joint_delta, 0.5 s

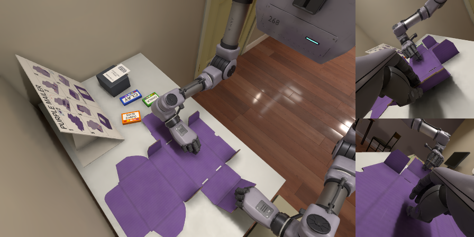R joints 4 -8 93 53 -96 -84, 393 -26 23, -2 41 -91, -3 91 41, 15, tips 16 32 124, 22 63 125, 5 62 125, -11 40 66, -27 38 60. L joints 5 24 96 85 -94 -79, 405 220 70, 0 -40 -92, 1 92 -40, 0, tips 15 -32 123, 20 -46 124, 5 -46 124, -11 -40 59, -27 -38 54. Torso joints 556. Base. Camera 663 133 746, -38 -37 -85, -75 67 4

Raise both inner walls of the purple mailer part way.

R499505489504507490525t494475502i500500500m500500500r500500500l500500500 L503330622171374573500t502484495i499506498m500507497r500499497l500499497 B500500500
